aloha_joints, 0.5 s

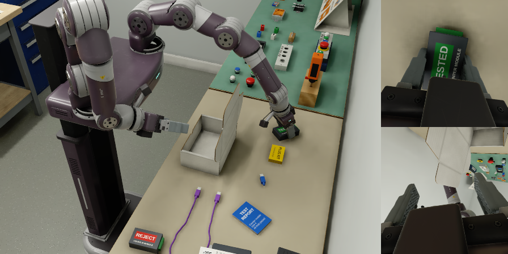R joints 42 -1 47 138 -87 -60 149, 307 -152 287, 59 63 -51, -81 44 -39, 94. L joints 1 72 23 48 142 -24 -103, 613 255 21, 27 26 -93, 69 -72 -1, 56. Torso joints 857. Base. Camera 664 -953 1059, -27 70 -66, 94 35 0
[0.015, 1.263, 0.407, 0.846, 2.470, -0.426, -1.803, 0.59, 0.736, -0.012, 0.817, 2.402, -1.513, -1.039, 2.596, 1.00, 0.857, 0.000, 0.000, 0.000]

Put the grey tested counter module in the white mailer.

[0.062, 0.977, 0.475, 1.100, 2.486, -0.376, -1.850, 0.56, 0.737, -0.013, 0.818, 2.404, -1.513, -1.040, 2.594, 1.00, 0.857, 0.000, 0.000, 0.000]
